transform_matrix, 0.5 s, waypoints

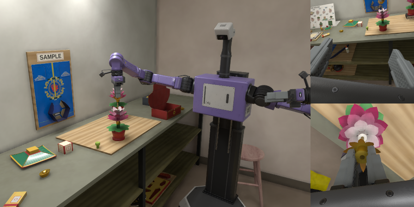R 500 -489 1095, 0 0 -100, -52 -85 0, 20. L 427 335 1200, 29 -94 -15, -91 -23 -35, 94. Camera 1512 511 1446, -78 -56 -27, -58 81 2
right matrix: 0.855 -0.519 -0.003 0.500 -0.519 -0.855 0.000 -0.489 -0.003 0.001 -1.000 1.095; gripper: 0.020
left matrix: -0.300 -0.908 0.293 0.427 -0.237 -0.227 -0.945 0.335 0.924 -0.353 -0.148 1.200; gripper: 0.094

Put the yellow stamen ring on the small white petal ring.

right matrix: 0.854 -0.520 -0.007 0.501 -0.520 -0.854 -0.003 -0.491 -0.004 0.006 -1.000 1.071; gripper: 0.016
